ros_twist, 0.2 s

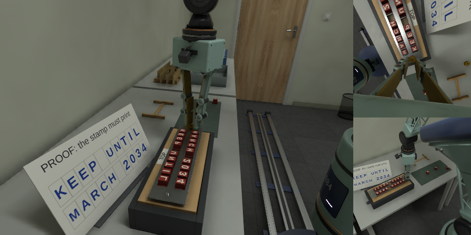R 586 9 109, 0 0 -100, 88 -47 0, 24. Base. Camera 512 624 413, 18 -88 -43, -98 -21 3

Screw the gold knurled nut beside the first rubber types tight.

twist: {linear: {x: -0.014, y: 0.012, z: 0.004}, angular: {x: -0.03, y: -0.01, z: -1.52}}
gripper: {position: 0.019}
cmd_vel: {linear: {x: 0.000, y: 0.000}, angular: {z: 0.00}}
